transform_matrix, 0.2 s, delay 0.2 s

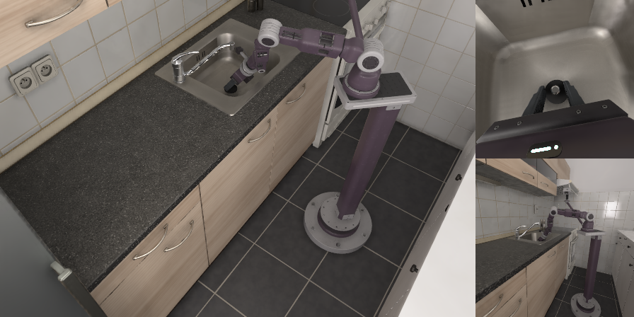R 530 -361 28, 42 -38 -83, -67 -74 0, 44. Camera 700 1021 1206, -9 -63 -77, -99 14 0
matrix: 0.611 -0.672 0.418 0.530 -0.556 -0.741 -0.378 -0.361 0.564 -0.001 -0.826 0.028; gripper: 0.044

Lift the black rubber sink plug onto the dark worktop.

matrix: 0.612 -0.672 0.418 0.530 -0.555 -0.741 -0.378 -0.361 0.564 -0.001 -0.826 0.029; gripper: 0.016
